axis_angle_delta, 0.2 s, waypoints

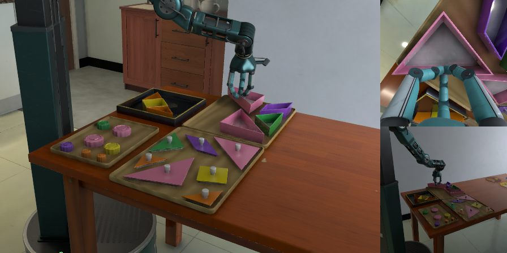R 568 2 57, -1 0 -100, -28 -96 0, 0, tips 0 -7 149, 6 3 151, -9 5 152. Base. Camera 285 -1364 530, 7 91 -40, 100 -6 4

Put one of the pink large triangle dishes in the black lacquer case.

position: -0.2 0.2 3.4; rotation: 0.03 -0.13 0.99 6.4; gripper: 1.8; thumb: 0.0 1.5 -1.0; index: -2.5 -1.4 -2.1; middle: 2.7 -1.6 -2.1
base: 0.0 0.0 0.0
